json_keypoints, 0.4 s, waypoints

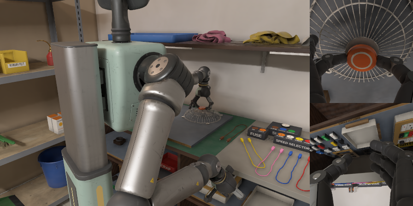R 351 -280 745, 64 0 -77, 0 100 0, 29, tips 0 -24 145, 23 23 147, 0 22 147, -23 23 147. L 731 277 849, 0 0 -100, 26 -97 0, 43, tips 0 31 130, 23 -77 145, 0 -29 133, -23 -78 145. Base. Camera -318 -747 1369, 53 79 -31, 83 -56 -2
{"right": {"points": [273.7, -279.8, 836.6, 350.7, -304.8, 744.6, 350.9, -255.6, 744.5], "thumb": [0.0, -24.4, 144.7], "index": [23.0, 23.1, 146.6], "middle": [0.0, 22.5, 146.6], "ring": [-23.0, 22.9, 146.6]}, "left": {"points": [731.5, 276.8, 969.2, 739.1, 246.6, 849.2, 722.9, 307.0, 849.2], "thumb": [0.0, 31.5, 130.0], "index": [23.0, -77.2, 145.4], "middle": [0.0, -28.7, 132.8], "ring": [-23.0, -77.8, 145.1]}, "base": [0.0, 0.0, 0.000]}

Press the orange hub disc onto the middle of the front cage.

{"right": {"points": [274.0, -279.7, 836.5, 350.9, -305.1, 744.5, 351.1, -255.2, 744.4], "thumb": [0.0, -24.5, 144.6], "middle": [0.0, 22.0, 146.5], "ring": [-23.0, 23.1, 146.0]}, "left": {"points": [730.9, 278.3, 969.3, 737.1, 255.5, 849.3, 724.7, 301.7, 849.4], "thumb": [0.0, 17.2, 124.5], "index": [23.0, -77.1, 145.5], "middle": [0.0, -6.7, 122.7], "ring": [-23.0, -77.8, 145.2]}, "base": [0.1, 0.0, 0.000]}
